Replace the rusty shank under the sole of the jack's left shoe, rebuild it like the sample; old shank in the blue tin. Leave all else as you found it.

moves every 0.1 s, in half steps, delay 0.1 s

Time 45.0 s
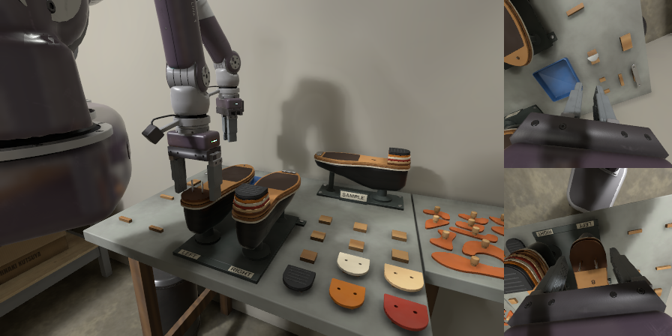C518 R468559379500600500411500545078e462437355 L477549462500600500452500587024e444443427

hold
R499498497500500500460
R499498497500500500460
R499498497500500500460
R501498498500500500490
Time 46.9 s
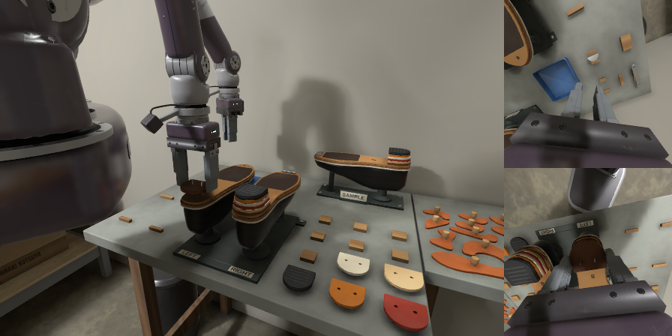C518 R468552379500600500411500545064e461432352 L477549462500600500452500587024e444443427

R557442499
R585466497
R601488498
R608500498
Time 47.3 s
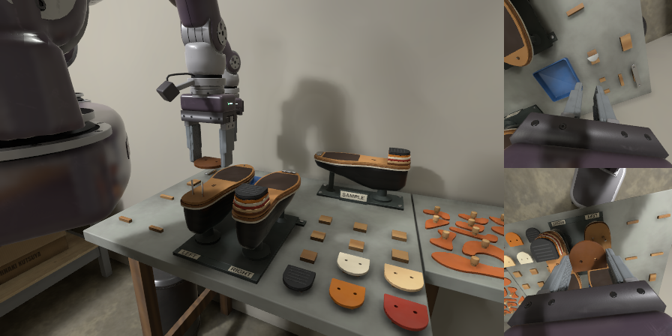C518 R478541379499600500411499545064e466425344 L477549462500600500452500587024e444443427

R609502499501500498500
R610502497
R610504497
R609508499
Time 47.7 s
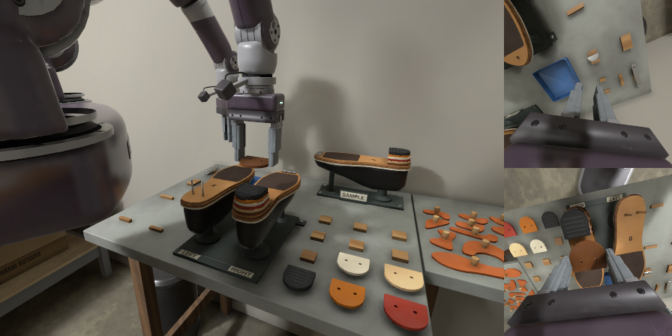C518 R502541379499600500411499545064e479429344 L477549462500600500452500587024e444443427

R608514498
R606526498
R601540498
R595554499
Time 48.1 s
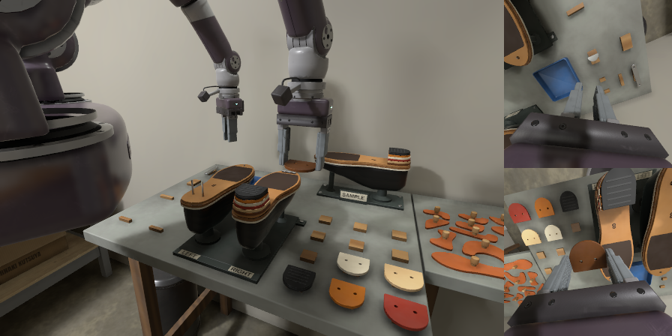C518 R524544378499600500411499545064e492437344 L478549462500600501452500587024e444443427

R587566498
R576578497
R566586498
R555592498
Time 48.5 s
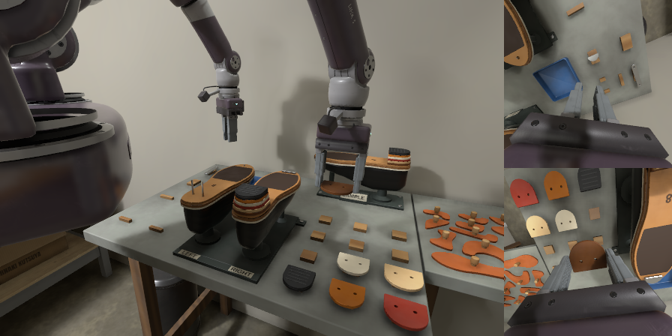C518 R543558378499600499411499545064e504453346 L478549462500600501452500587024e444442427

R545598497
R530598497
R518592497
R507568498
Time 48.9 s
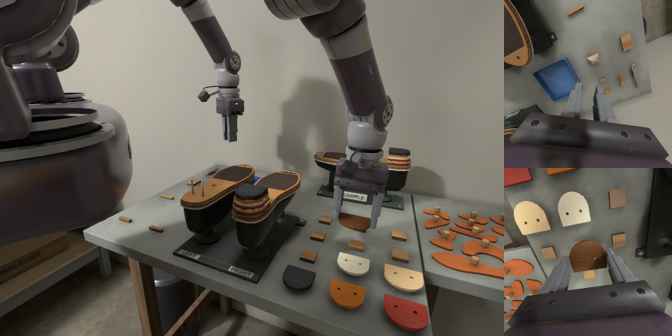C518 R553580378499600499411500545064e513478348 L478549462500600501452500587024e444442426

R501544496
R499520497
hold
hold
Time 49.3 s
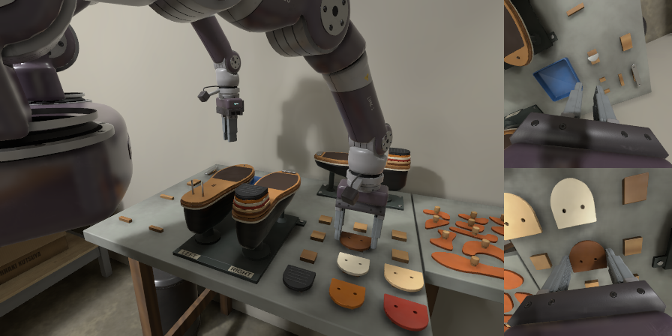C518 R554588378500600500411500545064e513483348 L477549462500600501452500587024e444442426

hold
R497506497502498501511
hold
R499504497500500500500
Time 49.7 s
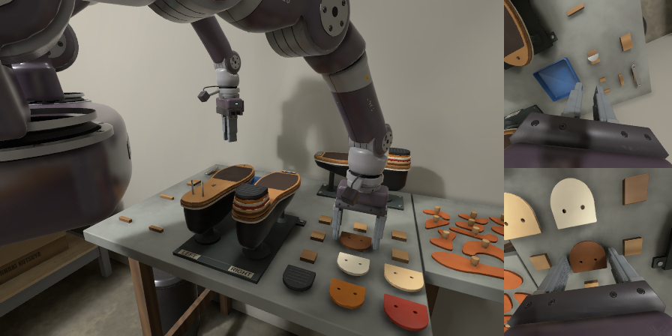C518 R554588378499600500410499544075e513483348 L477549462500600500452500587024e444443427

R498498499
R496490499
R499478497
R496454499
